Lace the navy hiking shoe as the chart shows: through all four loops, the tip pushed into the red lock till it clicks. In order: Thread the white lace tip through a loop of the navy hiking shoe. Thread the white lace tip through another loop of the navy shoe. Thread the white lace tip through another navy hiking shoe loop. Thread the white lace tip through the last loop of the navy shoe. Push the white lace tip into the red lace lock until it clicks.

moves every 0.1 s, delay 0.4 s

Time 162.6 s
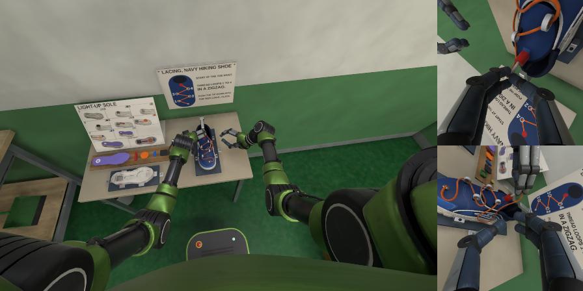C560 R506708382416537540491418557013t500484645i512514646m488514647e552652285 L476707389553551568420557519000t500505645i512494647m488498646e447653264 E492560

L499505499t500486493i500515494m500510496
L499506499t500485492i500516493m500511495
L499507499i500517492m500511494
L499508498t500485492
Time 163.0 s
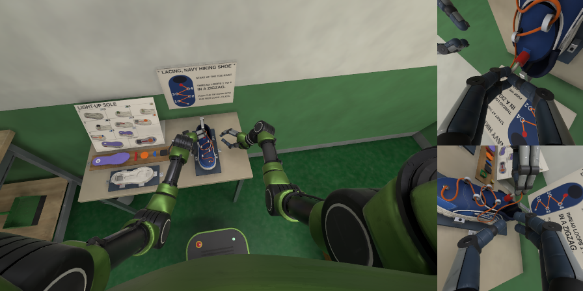C560 R506708382416537540491418557013t500484645i512514646m488514647e552652285 L476707389553551568420557519000t500504645i512493647m488498646e447653264 E492560

L499510498t500486492
L499510498
L499511498
hold
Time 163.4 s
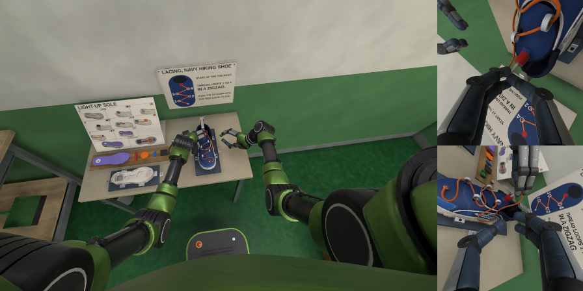C560 R506708382416537540491418557013t500484645i512514646m488514647e552652286 L476707390553550568420557520000t500502644i512492648m488498646e447653265 E492560

hold
hold
L500508498t500491495i500517493m500509496
L500507498t500503499i500506496m500498499
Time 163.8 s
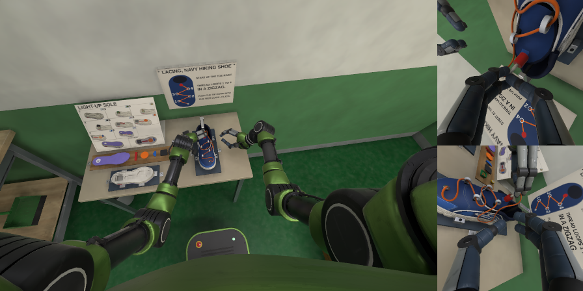C560 R506708382416537540491418557013t500484645i512514646m488514647e552652286 L476708391553550568421557520000t500501643i512491648m488497646e447653265 E492560

L500504498t500517502i500493498m500486501
L500501498t500521503i500489499m500484501
L500497498t500521503i500488499m500485501
L499492498t500509501i500493500
R500498497 L499493496
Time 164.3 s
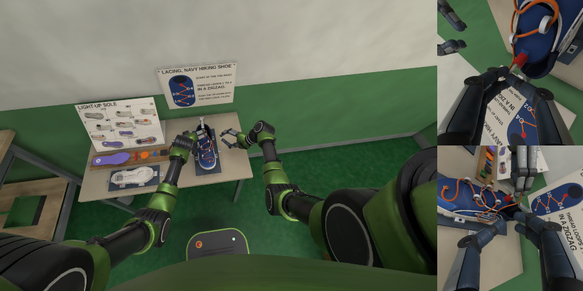C560 R506708382416537540491418557013t500484645i512514646m488514647e552652286 L476709390553551568420557519000t500505643i512489647m488494645e447653265 E492560

L498493496t500499500
L496493494
L494492493
L492492490
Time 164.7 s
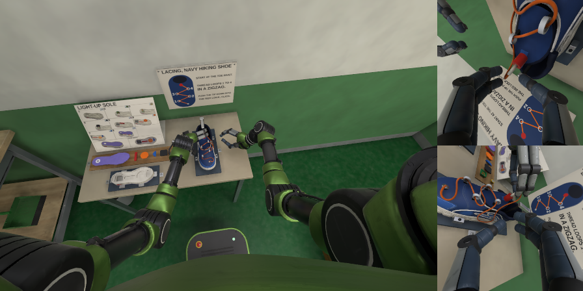C560 R506708381416537540491418557013t500484645i512514646m488514647e552652285 L476708389553551568420557519027t500523646i512479646m488479646e447654263 E492560

R500499499 L491490488500499500500
R502498497 L489490485498498497500
R506497495 L486490483496497494500
R510495492 L483493481493496490500
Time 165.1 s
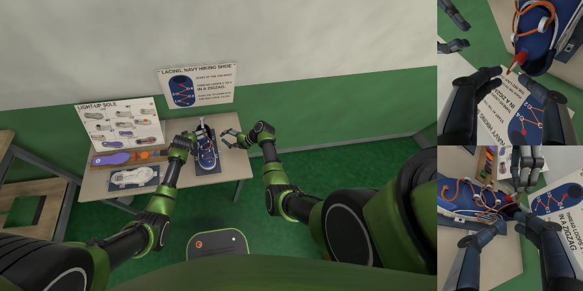C560 R506708382416537540491418557013t500484645i512514646m488514647e552652285 L474705387553551568420557519026t500522646i512479646m488479646e446654261 E492560

R514494491 L480494480491494487500
R517493490 L478495479489493484500
R518493489 L478495478488492483500
R518493488 L478495478487492483500
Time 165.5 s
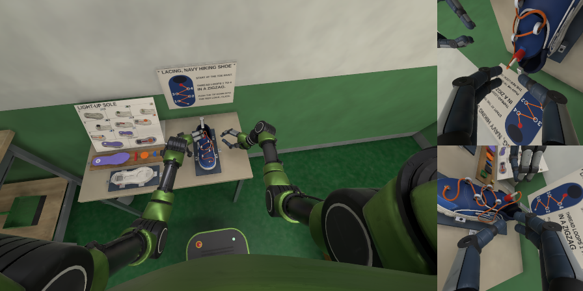C560 R507707381416537540491418557013t500484645i512514646m488514647e552652284 L470702382553551568423562514026t500522646i512479646m488479646e445655256 E492560

R518493489 L478495477487492483500
R518493489 L478495477488493483500
R518493489 L478495478488493482500
R517492489 L479496478488493483500
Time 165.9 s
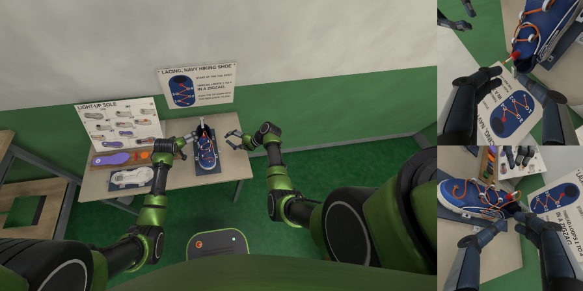C560 R513705377416537540491418557013t500484645i512514646m488514647e554653280 L463701375557550566436576498026t500522646i512479646m488479646e443656252 E492560

R516493490 L480496480489493484500
R513495491 L484496483491494487500
R510496494 L489497488493496491500
R506497496 L494498493496498495500
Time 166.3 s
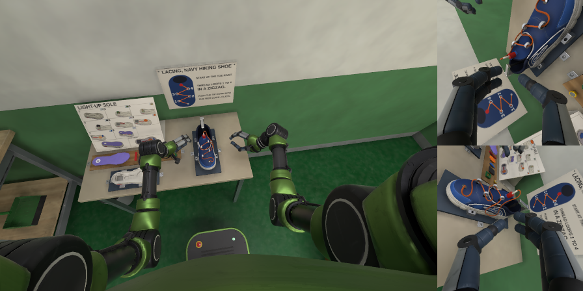C560 R520702374416537540491418557013t500484645i512514646m488514647e555654276 L454699367561546564456587479026t500522646i512479646m488479646e441657249 E492560

hold
hold
hold
hold
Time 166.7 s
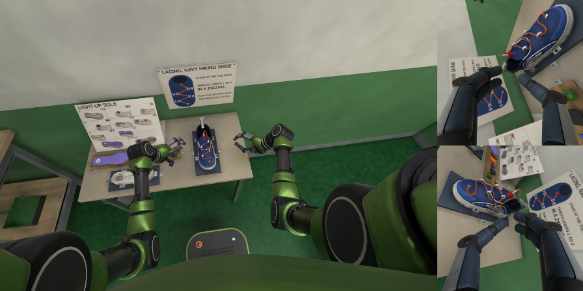C560 R524701372416537540491418557013t500484645i512514646m488514647e555655275 L451698363563545564466589471026t500522646i512479646m488479646e440657248 E492560

hold
hold
hold
hold
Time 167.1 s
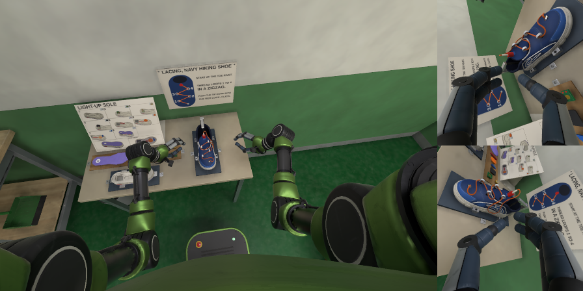C560 R524701372416537540491418557013t500484645i512514646m488514647e555655274 L451698363563545563466589470026t500522646i512479646m488479646e440657248 E492560

hold
hold
hold
hold
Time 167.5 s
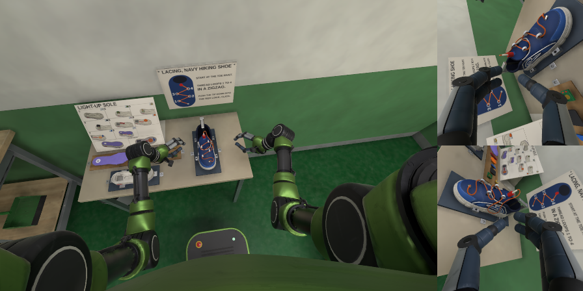C560 R524701372416537540491418557013t500484645i512514646m488514647e555655275 L451698363563545563466589470026t500522646i512479646m488479646e440657248 E492560

done
